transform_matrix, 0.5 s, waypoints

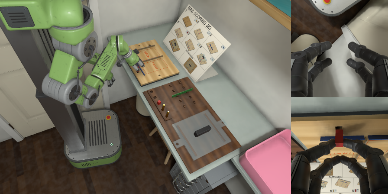R 373 51 953, 54 14 -83, -25 97 0, 8, tips 18 -11 146, 18 12 146, -18 6 146, -18 -4 146. L 169 241 601, -2 13 -99, -84 53 9, 29, tips 18 23 147, 18 -22 147, -18 -22 147, -18 23 147. Base. Camera 166 -769 1817, 18 55 -81, 98 -20 8
right matrix: -0.805 -0.250 0.539 0.373 -0.208 0.968 0.139 0.051 -0.556 0.000 -0.831 0.953; gripper: 0.008; thumb: 0.018 -0.011 0.146; index: 0.018 0.012 0.146; middle: -0.018 0.006 0.146; ring: -0.018 -0.004 0.146
left matrix: -0.542 -0.840 -0.018 0.169 -0.834 0.535 0.135 0.241 -0.103 0.088 -0.991 0.601; gripper: 0.029; thumb: 0.018 0.023 0.147; index: 0.018 -0.022 0.147; middle: -0.018 -0.022 0.147; ring: -0.018 0.023 0.147
base: 0.000 0.000 0.000

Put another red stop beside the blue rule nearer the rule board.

right matrix: -0.802 -0.249 0.543 0.373 -0.212 0.968 0.132 0.051 -0.558 -0.009 -0.829 0.943; gripper: 0.000; thumb: 0.018 0.010 0.134; index: 0.018 -0.019 0.128; middle: -0.018 -0.024 0.126; ring: -0.018 0.027 0.125
left matrix: -0.542 -0.840 -0.018 0.169 -0.834 0.535 0.135 0.241 -0.104 0.088 -0.991 0.601; thumb: 0.018 0.023 0.146; index: 0.018 -0.023 0.146; middle: -0.018 -0.023 0.146; ring: -0.018 0.023 0.146
